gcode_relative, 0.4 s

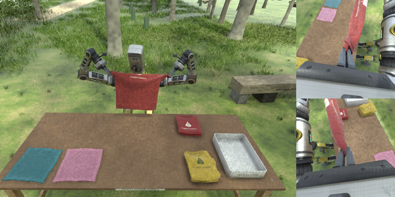R 322 -208 1184, 20 65 -73, 98 -8 20, 7. L 327 253 1184, 20 -65 -73, -98 -7 -20, 3. Base. Camera 1615 49 1803, -84 3 -54, 2 100 2

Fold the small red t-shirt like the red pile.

T1 G91 G1 X-49.6 Y11.5 Z-50.8 A-1.9 B3.2 C0.8 S7.4
T2 G91 G1 X-50.2 Y10.2 Z-50.9 A1.9 B3.1 C-0.9 S0.0
